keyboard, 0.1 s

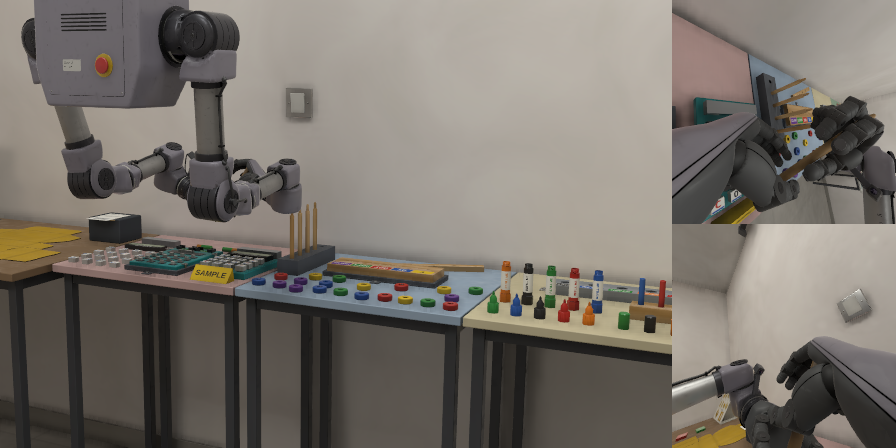R -287 284 2351, -89 26 38, 12 -67 74, 30, tips 15 24 124, 22 69 125, 5 69 125, -11 40 66, -27 37 60. L -284 346 2325, 47 3 -88, -71 -57 -41, 27, tips 15 -26 124, 22 -67 125, 5 -68 125, -11 -40 66, -27 -37 60. Base. Camera 526, 0 17 99, 100 -1 0

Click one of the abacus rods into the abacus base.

R> index 0 0 1 L> x8 middle 0 1 0
